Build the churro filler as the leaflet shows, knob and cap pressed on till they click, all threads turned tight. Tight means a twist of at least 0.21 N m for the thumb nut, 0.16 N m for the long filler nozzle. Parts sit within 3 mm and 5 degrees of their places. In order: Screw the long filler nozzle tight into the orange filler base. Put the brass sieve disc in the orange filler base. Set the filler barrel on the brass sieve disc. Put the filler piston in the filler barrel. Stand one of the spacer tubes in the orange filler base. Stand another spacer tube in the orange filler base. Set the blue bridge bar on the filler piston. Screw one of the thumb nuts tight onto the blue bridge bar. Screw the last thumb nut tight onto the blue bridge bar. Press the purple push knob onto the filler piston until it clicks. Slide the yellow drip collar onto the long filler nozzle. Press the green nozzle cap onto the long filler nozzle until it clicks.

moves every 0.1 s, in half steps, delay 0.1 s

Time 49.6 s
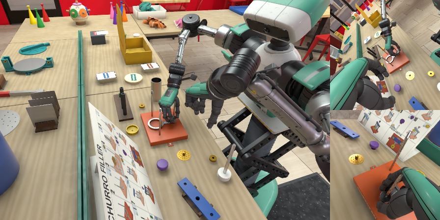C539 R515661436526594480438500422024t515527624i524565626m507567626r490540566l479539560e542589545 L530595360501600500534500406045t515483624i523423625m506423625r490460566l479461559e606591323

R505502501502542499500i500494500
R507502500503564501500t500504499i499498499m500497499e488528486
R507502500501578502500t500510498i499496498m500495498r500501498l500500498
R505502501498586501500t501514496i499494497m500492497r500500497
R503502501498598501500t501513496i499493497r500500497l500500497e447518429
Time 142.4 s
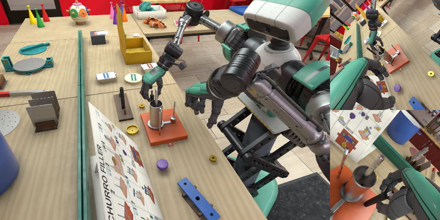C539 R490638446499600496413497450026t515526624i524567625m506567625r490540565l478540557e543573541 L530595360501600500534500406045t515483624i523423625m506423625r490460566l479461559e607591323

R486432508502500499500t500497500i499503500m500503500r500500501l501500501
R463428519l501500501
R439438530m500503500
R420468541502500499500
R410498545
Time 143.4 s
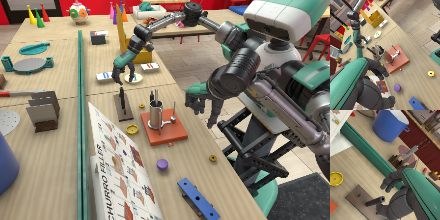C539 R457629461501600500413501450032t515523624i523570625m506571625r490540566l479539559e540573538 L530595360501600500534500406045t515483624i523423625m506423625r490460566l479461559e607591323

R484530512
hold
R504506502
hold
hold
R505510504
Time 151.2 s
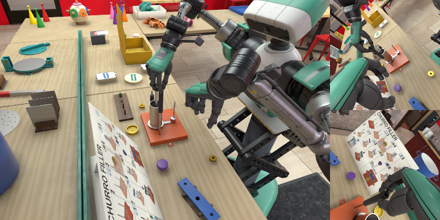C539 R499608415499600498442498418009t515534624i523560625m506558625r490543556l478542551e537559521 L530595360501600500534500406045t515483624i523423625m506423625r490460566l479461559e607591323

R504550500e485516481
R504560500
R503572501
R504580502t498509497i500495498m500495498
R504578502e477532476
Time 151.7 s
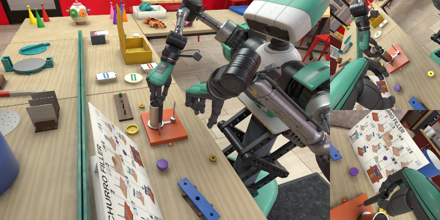C539 R499622415499600498442498418009t515534624i523560625m506558625r490543556l478542551e535563520 L530595360501600500534500406045t515483624i523423625m506423625r490460566l479461559e607591323

R505570501e480528477
R505556501e482524476
R505540501
R505526501t501510497
R504514502
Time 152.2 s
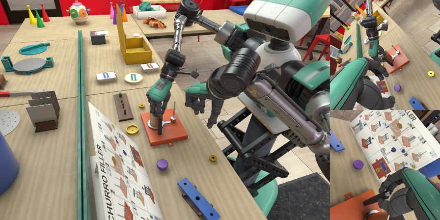C539 R499638415499600498442498418009t514534624i524559625m506558625r490543556l478542551e533567519 L530595360501600500534500406045t515483624i523423625m506423625r490460566l479461559e607591323

Rt501511497i499496499m500494498
R504504502t501512496i498495498m500493497
Rt501513496i498494498
Rt501510497i499495498m500494497
R504504502500498500500t500503499i500498499m500498499
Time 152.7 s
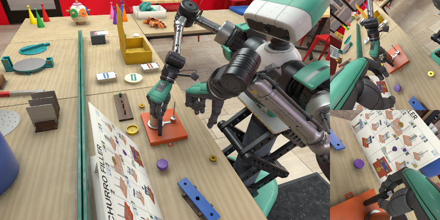C539 R499639415499600498442498418009t515535624i523559625m506558625r490543556l478542551e532568519 L530595360501600500534500406045t515483624i523423625m506423625r490460566l479461559e607591323

Rt500499500i501501500m500501500
R505504501500500500500t500499500i500502500m500502500
Rt500498500i500502500m500502500
Rt500498500i500503500m500503500
Rt500494500i500506500m500507500r500499501l500499501
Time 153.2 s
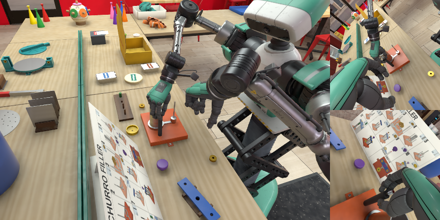C539 R499640415499600498443498418013t515533624i524561625m506560625r490543556l478542551e532568519 L530595360501600500534500406045t515483624i523423625m506423625r490460566l479461559e607591323

R503500501i500505501m500508500r500499502
Rm500505500r500498506l501498505
Rr500499504l500499504
Rl501499506
R504500502r500498503 L503502501501502502500t500503500i500497500m500497500
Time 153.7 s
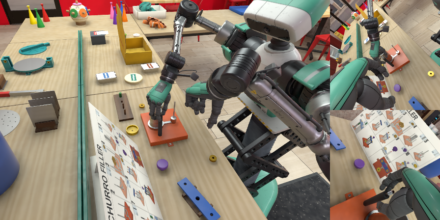C539 R499640415499600498443498418025t515527624i524567626m506568625r490541561l478540555e532568519 L530595360501600500534500406045t515483624i523423625m506423625r490460566l479461559e607591323

R504490502r500498504l501499503 L503510498501506502500t500506500i500495500m500494500
R504474502 L504522495500512500500i500495500m500495500
R503446505r500500502l500500501 L505542493500522500500
R500422512500496500500r500501501l500500501 L503560489500534500500
R496406525500492500500r500501501e510490513 L503584482500548500500
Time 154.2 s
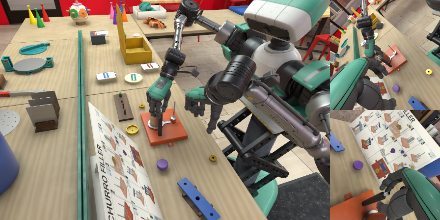C539 R499634415499600498443498418026t515527624i524567626m506568625r490539565l479539559e533567520 L530600359500600500525500403055t515488624i524418625m506418625r490460566l479461559e606593323

R491402540500488500500r500501501e512494521 L501600478500560500500
R486406556502482499500e510508529 L502612476500568500500
R479418572502478499500e507520533 L502614476498570501500e446524526
R475436588502472499500e507528535 L503616477498572501500e444506527
R472450599500468500500e506532534 L503614477500572500500e444498530
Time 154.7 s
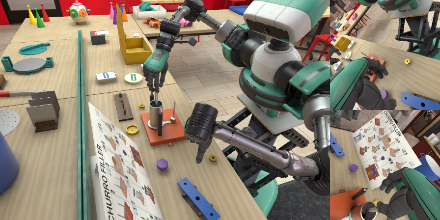C539 R496610427499600498453498412026t515527624i524567626m506568625r490540566l479539560e539565531 L530625353501600500473500404056t515489624i524418625m506418625r490460566l479461559e601601325

R470466605502466499500e502534527 L501614478501568502500e440496532
R468478609502466499500e498532517 L501610478499562503500e439502535
R466484610502466499500e496528509 L502596480499552503500e444504535
R466486610502464499500e492520498 L504580486500540500500e448510534
R469486610502464499500e486512487 L505558493500522500500e455514530
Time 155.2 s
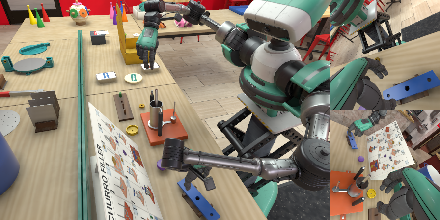C539 R487601453499600498481498402026t515527624i524567626m506568625r490540566l479539560e544573543 L530653347500600500425500434056t515489624i524418625m506418625r490460566l479461559e594600329

R469484610502464499500 L503538498498510501500
R469484610503466501500 L504520500
R470486608504466500500
R473488597503470498500
R477490580503474498500e462486446
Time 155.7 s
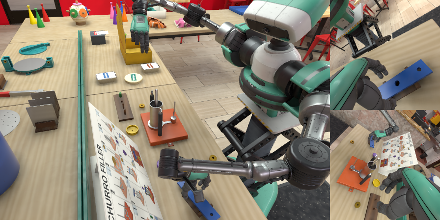C539 R478596481499600499512499401026t515527624i524567626m506568625r490540566l479539560e545576545 L530662346500600499418500442056t515489624i524418625m506418625r490460566l479461559e592602330

R485496557503482501500e464482449
R493496536503488501500
R501500518
hold
hold
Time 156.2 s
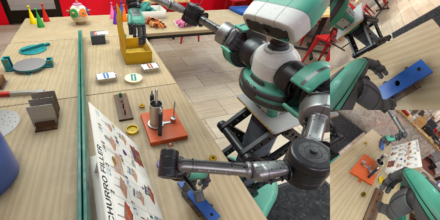C539 R474594495500600499527499404026t515527624i524567626m506568625r490540566l479539560e543574541 L530662346500600499418500442056t515489624i524418625m506418625r490460566l479461559e592602330

hold
hold
hold
R504504500
hold
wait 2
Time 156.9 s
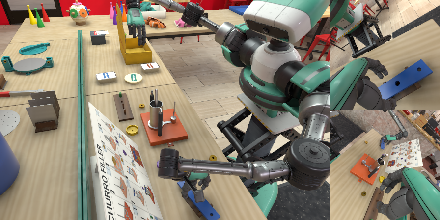C539 R474595495500600500527500404026t515527624i524567626m506568625r490540566l479539560e542574541 L530662346500600500418500442056t515489624i524418625m506418625r490460566l479461559e592602330

L505512504
L505522504
L505528504
L505526501t500496500i500503500m500503500
L505518501t500493500i500505500m500505500
Li500505500
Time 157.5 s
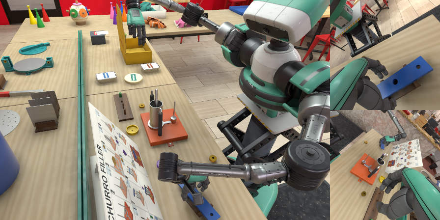C539 R474595495500600500527500404026t515527624i524567626m506568625r490540566l479539560e542574541 L530667346500600500418500442055t515488624i524418625m506418625r490460566l479461559e591604331

Lt500496500i500505500m500505500
Lt500497500i500505500m500505500
Lt500497500i500504500m500505500
Lt500496500i500504500m500505500
Lt500496500i500504500m500505500
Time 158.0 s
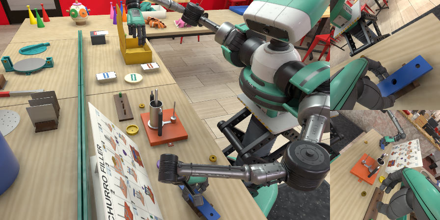C539 R474595495500600500527500404026t515527624i524567626m506568625r490540566l479539560e542574541 L530668346500600500418500442039t515481624i524426625m506426625r490460566l479461559e591604331

Li500502500m500502500r500500499
Lt501484496i499507498m500507497r500500498l500500498
Lt502472492i499512497m500512495r500500497
Lt503469490i499514496m499514494r500500497l500500497
Lt503469490i499516496m499516495r500500497
L504498502r500500497l501500498
L504488502r500500497l501499498
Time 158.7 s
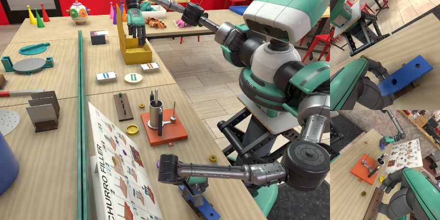C539 R474595495500600500527500404026t515527624i524567626m506568625r490540566l479539560e542574541 L530668346500600500418500442034t515478624i524428625m506429625r490460563l479460556e591604331

L501474506500496500500r500500497l500499498
L496460521500482500500
L490452538500464500500r500499497l500500498e477488516
L484446556500446500500e484488512
R505502501 L478442566500434500500l500499498e484490509
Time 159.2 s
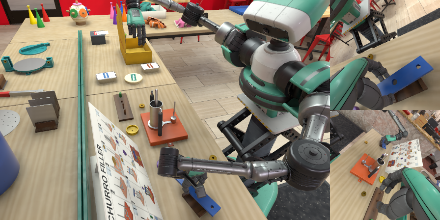C539 R474595495500600500527500404026t515527624i524567626m506568625r490540566l479539560e542574541 L528661350500600500426500432034t515478624i524429625m506429625r491460559l479459553e592602330

L476444571501426502500e495496503
L473444573501422502500r499499499l500499499e498492501
L473446573503422501500e498490501
L474446575503422501500e496486500
L474446575501420502500r500498499
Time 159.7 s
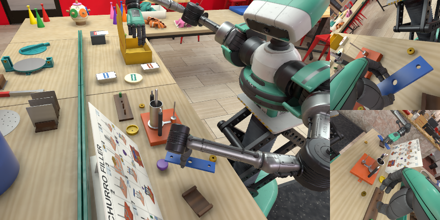C539 R474595495500600500527500404026t515527624i524567626m506568625r490540566l479539560e542574541 L520647367500600499482499402034t515478624i524429625m506429625r490459556l478458551e597598327

L472446576500420500500
L470442577501422502500
L472444580501422502500
L472444580501422502500e464458521
L471444579501422502500e452446532
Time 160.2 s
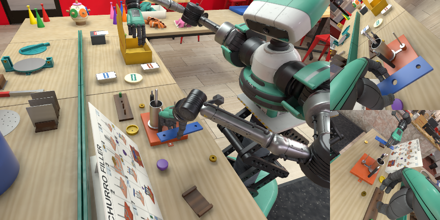C539 R474595495500600500527500404026t515527624i524567626m506568625r490540566l479539560e542574541 L513632387501600500549499413034t515478624i524429625m506429625r490457556l478458551e599592326

L470444577498422501500
L470444577499422503500
L472448576499420503500
L472450576501420502500
L471454574500422500500e426440596
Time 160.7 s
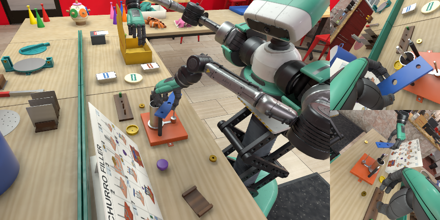C539 R474595495500600500527500404026t515527624i524567626m506568625r490540566l479539560e542574541 L504618406500600500593500464034t515478624i524429625m506429625r490457556l478458551e588576335

L475462572500426500500e427448609
L478478566498436501500
L483496554499448503500
L490518531500468500500
L498526513500486500500
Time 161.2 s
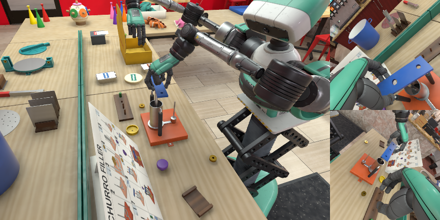C539 R474595495500600500527500404026t515527624i524567626m506568625r490540566l479539560e542574541 L497611423500600499597500524034t515478624i524429625m506429625r490457556l478458551e574563358

L501520502501496502500
hold
L505500501
L505500501
hold
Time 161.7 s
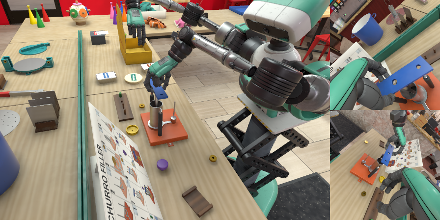C539 R474595495500600500527500404026t515527624i524567626m506568625r490540566l479539560e542574541 L496615425500600500595500530034t515478624i524429625m506429625r490457556l478458551e572564361

hold
L503502501503500498500
L503506501506502499500
L502508499506502499500
L502508499504502500500
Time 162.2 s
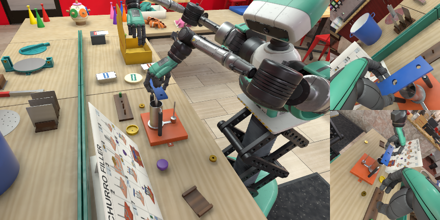C539 R474595495500600500527500404026t515527624i524567626m506568625r490540566l479539560e542574541 L496615425500600502596499529034t515478624i524429625m506429625r490457556l478458551e572565360

L503508501
L504512502
L505518501
L504526500
L504534500e489520504
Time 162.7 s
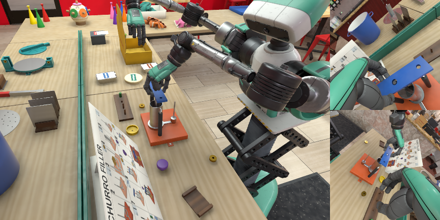C539 R474595495500600500527500404026t515527624i524567626m506568625r490540566l479539560e542574541 L496619425501600504596498529034t515478624i524429625m506429625r490457556l478458551e571567359

L503540501
L504534502
L505528501
L503512501
L503504501
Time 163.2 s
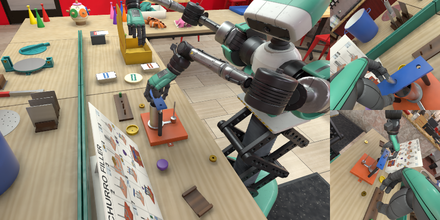C539 R474595495500600500527500404026t515527624i524567626m506568625r490540566l479539560e542574541 L496627425501600504596498529034t515478624i524429625m506429625r490457556l478458551e570570359

hold
hold
L504504500503500501500
L502508499
L502512499
L503514501
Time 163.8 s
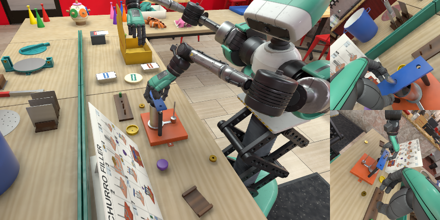C539 R474595495500600500527500404026t515527624i524567626m506568625r490540566l479539560e542574541 L496628425500600505596498529034t515478624i524429625m506429625r490457556l478458551e570570358

L505518501
L505522501
L503524501
L503520501
L503512501
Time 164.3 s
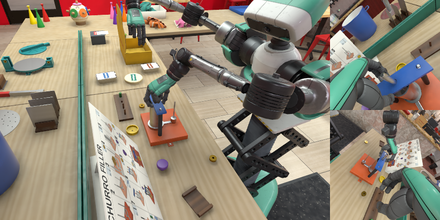C539 R474595495500600500527500404026t515527624i524567626m506568625r490540566l479539560e542574541 L496633425500600505596498529034t515478624i524429625m506429625r490457556l478458551e570573358

hold
hold
hold
Lt501484497i498508499m500508498
Lt499500500i500501500m500501500
Lt500501500i500499500m500499500
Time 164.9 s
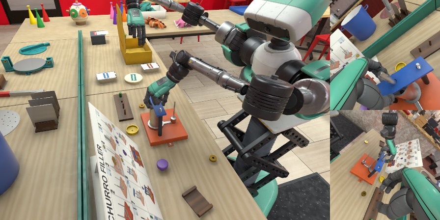C539 R474595495500600500527500404026t515527624i524567626m506568625r490540566l479539560e542574541 L496634425500600505596498528035t515479624i524429625m506429625r490457556l478458551e569573358

L504502500t500501500i501498500m500498500
Lt500501500i500498500m500498500
Lt500502500i500497500m500497500
Lt500507500i500492500m500493500r500501504l500502502
Lt500506500i500494500l501503503
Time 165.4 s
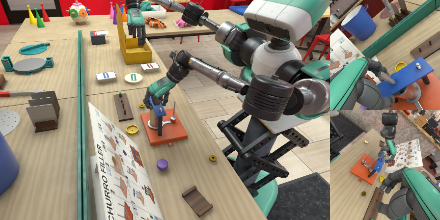C539 R474595495500600500527500404026t515527624i524567626m506568625r490540566l479539560e542574541 L496634424500600505596498529042t515482625i524425625m506425626r490457556l478458551e569574358

Lr500502507l501502505
L504500502t500501500l500501504
L504498502r500499503l500500503
L504488502r500500502
L506472499500502500500r500500502l501500502e499494505
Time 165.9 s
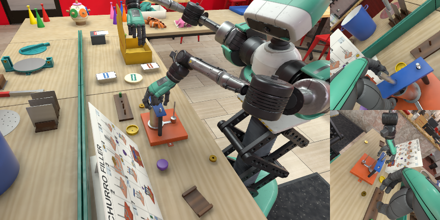C539 R474595495500600500527500404026t515527624i524567626m506568625r490540566l479539560e542574541 L496634425500600505596498529052t515487625i524420625m506420626r490459563l478461557e569574358

L515448494500508500500
L527432487500518500500t500497500i500503500m500503500r500501502l500500502
L550448471498538501500t500495500i500505500m500505500
L573482454498556501500t500495500
L585522444498566501500t500493499i499503500m500504499r500500499e572540401
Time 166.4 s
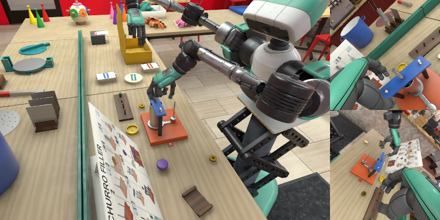C539 R474595495500600500527500404026t515527624i524567626m506568625r490540566l479539560e542574541 L503622420501600504600499510046t515484625i524423625m506423626r490460566l478461560e575569351

L587548443500572500500t500499500i500501500m500501500r499500500e580556406
L586566446500574500500e580566419
L586570446498574501500m500499500e583568432
L586572446498576501500e582562446
L587572447500576500500r501500500
